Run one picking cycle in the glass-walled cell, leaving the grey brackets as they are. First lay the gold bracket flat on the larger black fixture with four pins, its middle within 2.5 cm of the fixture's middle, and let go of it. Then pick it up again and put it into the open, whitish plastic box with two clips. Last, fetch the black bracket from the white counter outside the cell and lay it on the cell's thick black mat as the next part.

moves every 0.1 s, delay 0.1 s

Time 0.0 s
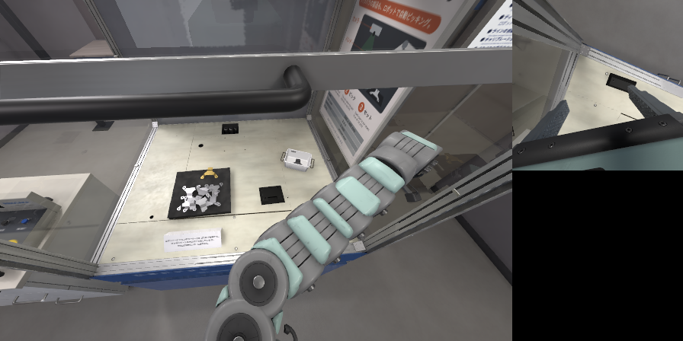C552 R606656326505600500424504435110e557580295

hold
R500500502
R497499509501501499500
R493497522503503497500
R487496538506505495500
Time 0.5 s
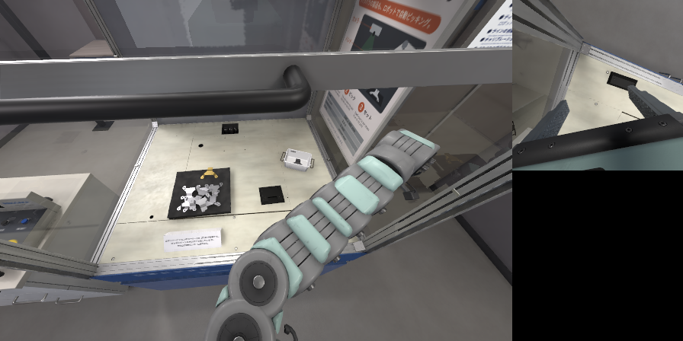C552 R605655330507600501423506436110e555580297

R479494552508507494500
R469492564511509494500
R458490576514510494500
R443488582517510496500
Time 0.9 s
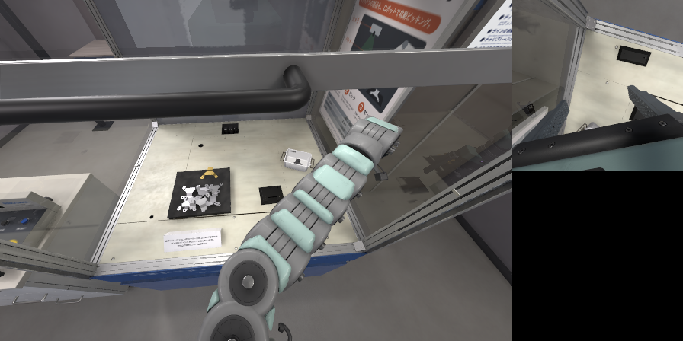C552 R592652357517598515417522449110e543580306

R429487586520511499500
R416486585522511503500
R405485581522510506500
R396484573522509510500
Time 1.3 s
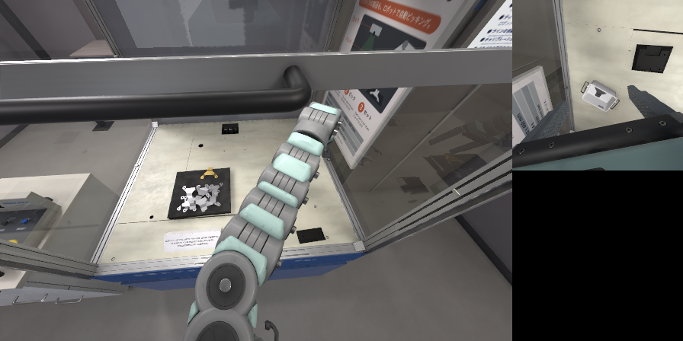C552 R558646392518590539409531471110e520579314

R390485563521508513500
R391486550518507515500
R396487538515505516500
R407488527513504516500
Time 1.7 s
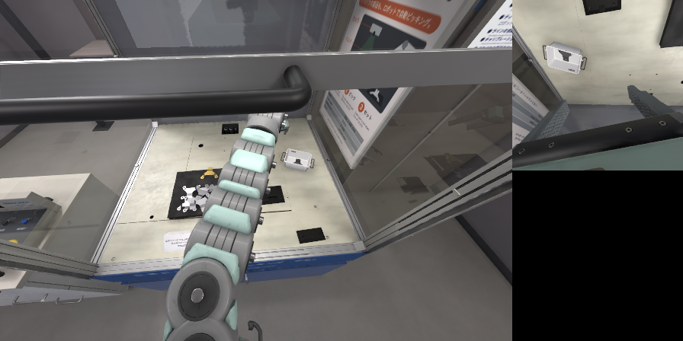C552 R512640414506580559402516487110e497579316

R422490518510503514500
R441492511507502511500
R462495506505501508500
R482498503
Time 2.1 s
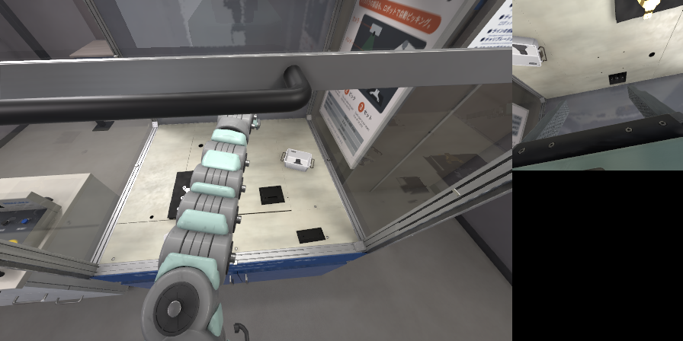C552 R486637420495574567400501492110e485578315

Re513562503
R500499500
hold
hold
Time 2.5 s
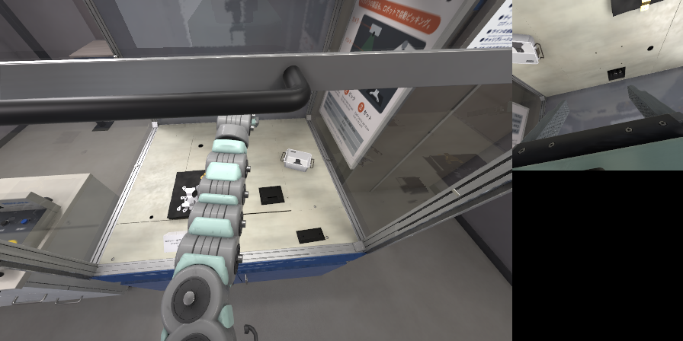C552 R486636420495573568400501493110e488592315

B501504500
B503513500
B506526500
B509538500
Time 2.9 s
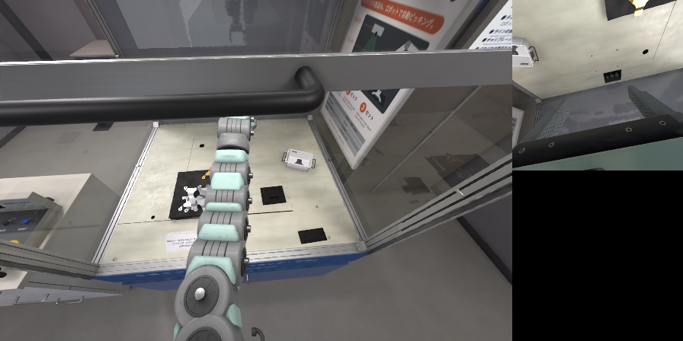C552 R485637420494573568400500492110e488594315

B512547500
B513554500
B514558500
B514559500
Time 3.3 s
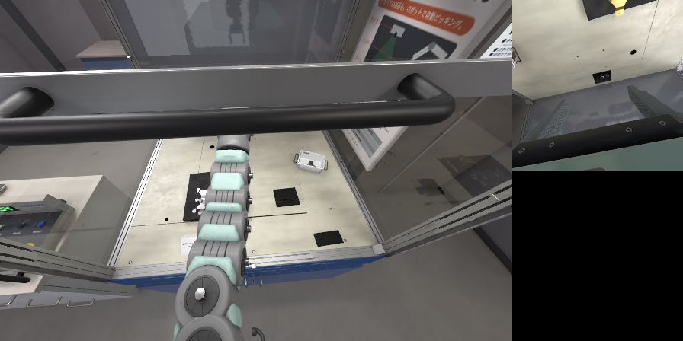C552 R485637420494573568400500492110e488594315

B514557500
B513552500
B508544500
B503535500
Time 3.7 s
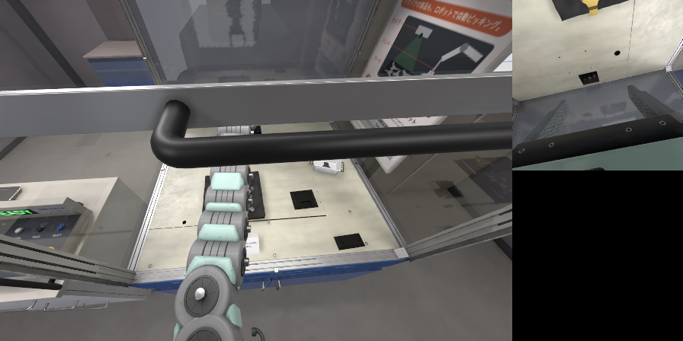C552 R485637420494573568400500492110e488594315

B500523500
B499511500
hold
hold
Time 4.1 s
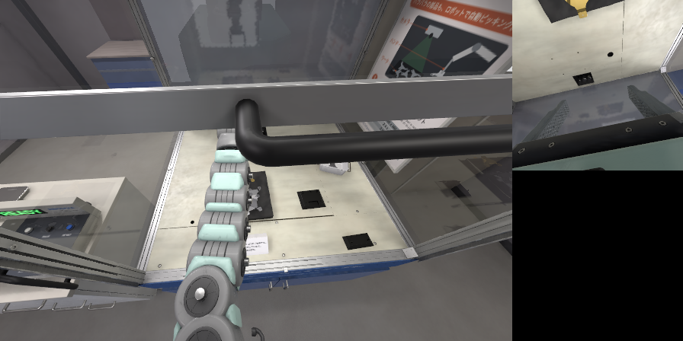C552 R485637420495573568400500492110e488594315

hold
hold
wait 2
R500503500
R500506500e500506500
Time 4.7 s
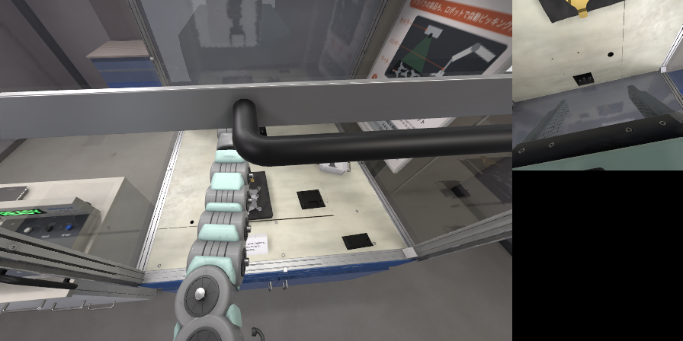C552 R485637420494573568400500492110e488594315

R500510500e500511500
R500514500e500515500
R500517500e500517500
R500520500e500520500
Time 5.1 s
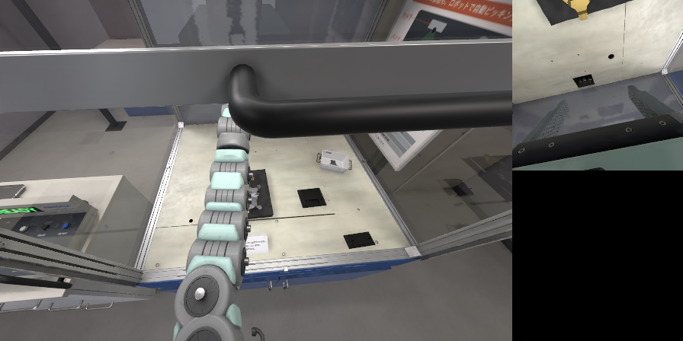C552 R485636420494573568400500492110e488594315

R500524500e500523499
R500528500e500526500
R500526500e500525500
R500524499e500524500
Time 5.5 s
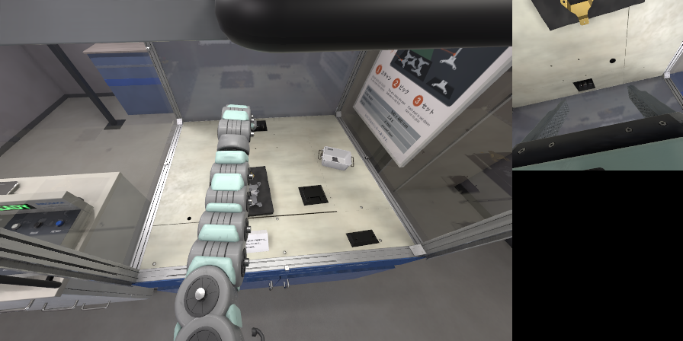C552 R485638420494573568400500492110e488595315

R500520500e500520500
R500520500e500520500
R500519500e500520500
R500520499e500521500
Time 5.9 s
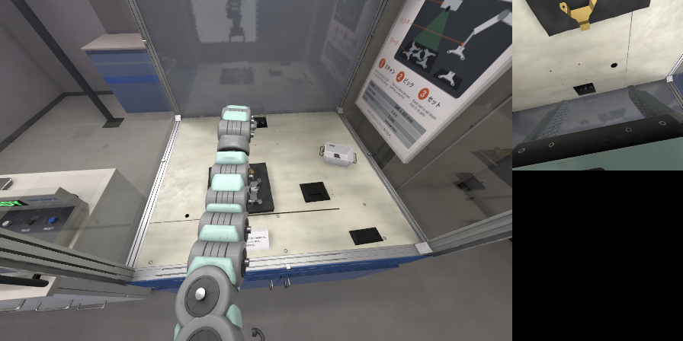C552 R485639420494573568400500492110e488595315

R501519500e500520500
R501521500e500521500
R500522500e500522500
R499522500e500521500
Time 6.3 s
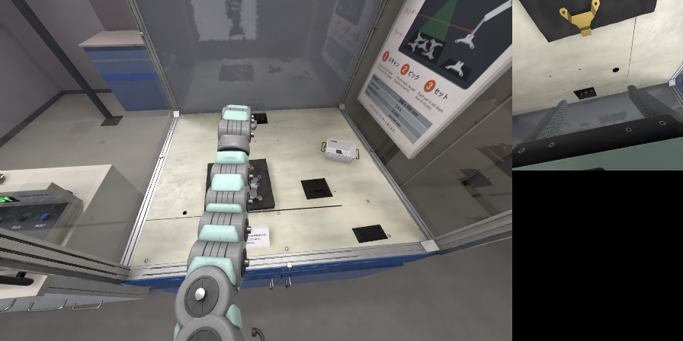C552 R485638420494573568400500492110e488595315

R500517500e500517500
R500516500e500517500
R500518500e500519500
R500522500e500521500
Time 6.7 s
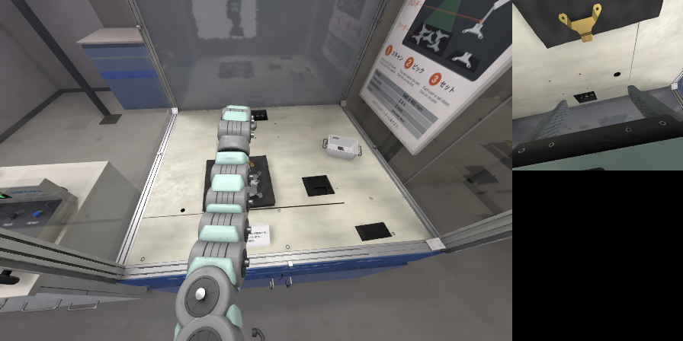C552 R485639420494573568400500492110e488595315

R500519500e500519500
R500516500e500517500
R500518500e500519500
R500520500e500520500
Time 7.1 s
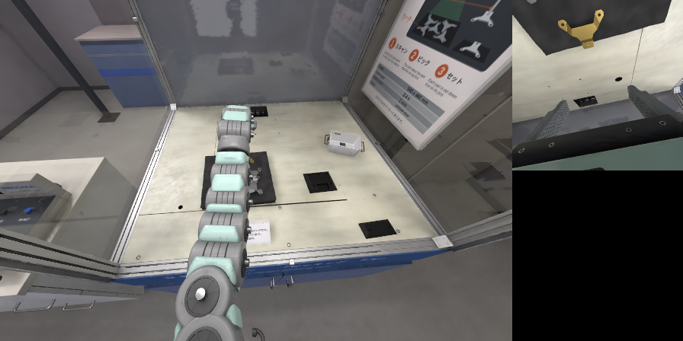C552 R485639420494573568400500492110e488595315

R500519500e500519500
R500519500e500520500
R500519500e500519500
R500519500e500518500
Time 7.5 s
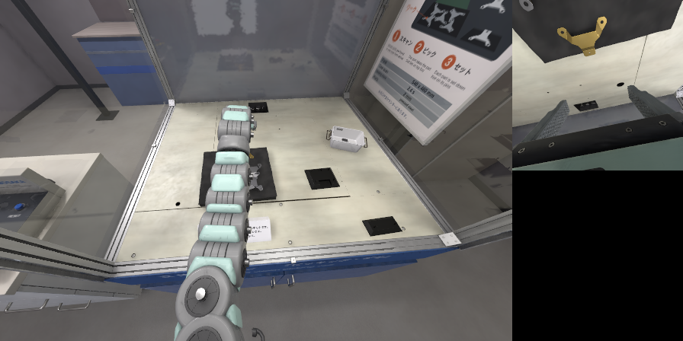C552 R485639420494573568400500492110e488595315

R501517501e500517500
R500519500e500519500
R500519500e500520500
R500520500e500521500
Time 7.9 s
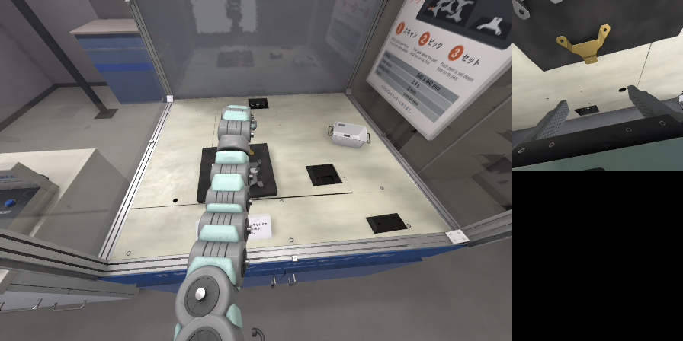C552 R485638420494573568400500492110e488595315

R500522500e500522500
R500521500e500521500
R500520500e500520500
R500518500e500518500
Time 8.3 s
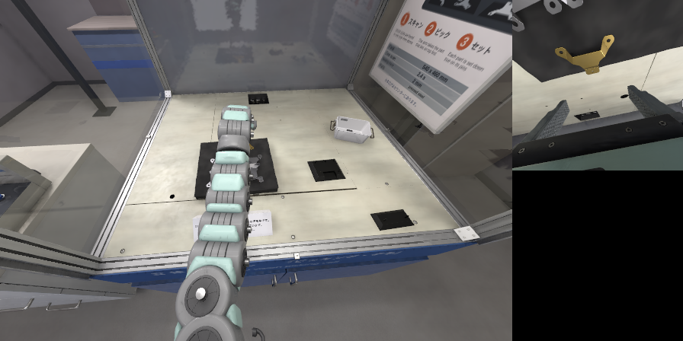C552 R485638420494573568400500492110e488595315

R500515500e500515500
R500511500e499513500
R500507500e499509501
hold
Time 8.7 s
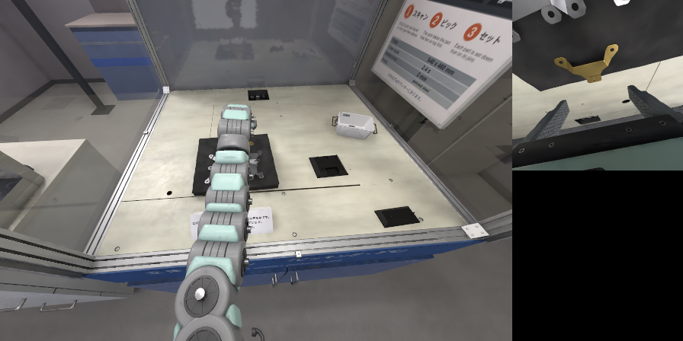C552 R485637420495573568400500492110e488594315

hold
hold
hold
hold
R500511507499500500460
